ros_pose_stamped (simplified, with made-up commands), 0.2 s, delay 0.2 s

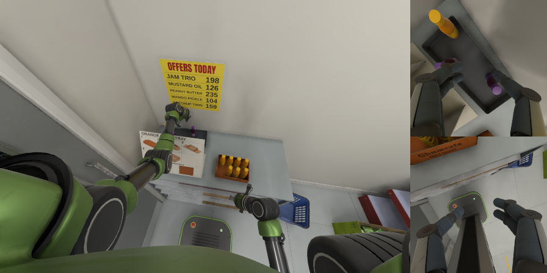R 264 -158 162, 15 -15 -98, -25 -96 11, 53, tips 0 -36 145, 12 34 147, -12 34 147. L 753 288 168, 16 20 -96, 74 -67 -2, 53, tips 0 36 145, 12 -35 147, -12 -35 147. Base. Camera 105 12 948, 57 9 -82, 16 -99 0
right_pose: {position: {x: 0.2636, y: -0.1580, z: 0.1615}, orientation: {x: 0.987, y: -0.119, z: 0.084, w: 0.067}}
right_gripper: {position: 0.0532}
right_thumb: {thumb_x: 0.0000, thumb_y: -0.0359, thumb_z: 0.1455}
right_index: {index_x: 0.0115, index_y: 0.0344, index_z: 0.1468}
right_middle: {middle_x: -0.0115, middle_y: 0.0344, middle_z: 0.1465}
left_pose: {position: {x: 0.7528, y: 0.2877, z: 0.1679}, orientation: {x: -0.906, y: -0.401, z: -0.118, w: 0.061}}
left_gripper: {position: 0.0533}
left_thumb: {thumb_x: 0.0000, thumb_y: 0.0357, thumb_z: 0.1452}
left_index: {index_x: 0.0115, index_y: -0.0348, index_z: 0.1467}
left_middle: {middle_x: -0.0115, middle_y: -0.0347, middle_z: 0.1466}
base: {forward: 0.0000, left: 0.0000, turn_left: 0.000}

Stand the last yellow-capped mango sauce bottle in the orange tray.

right_pose: {position: {x: 0.2636, y: -0.1579, z: 0.1615}, orientation: {x: 0.987, y: -0.119, z: 0.084, w: 0.067}}
right_gripper: {position: 0.0536}
right_thumb: {thumb_x: 0.0000, thumb_y: -0.0360, thumb_z: 0.1454}
right_index: {index_x: 0.0115, index_y: 0.0342, index_z: 0.1469}
right_middle: {middle_x: -0.0115, middle_y: 0.0344, middle_z: 0.1466}
left_pose: {position: {x: 0.7461, y: 0.3951, z: 0.1677}, orientation: {x: -0.897, y: -0.415, z: -0.144, w: 0.056}}
left_gripper: {position: 0.0539}
left_thumb: {thumb_x: 0.0000, thumb_y: 0.0354, thumb_z: 0.1451}
left_index: {index_x: 0.0115, index_y: -0.0342, index_z: 0.1467}
left_middle: {middle_x: -0.0115, middle_y: -0.0345, middle_z: 0.1465}
base: {forward: 0.0000, left: 0.0001, turn_left: 0.000}
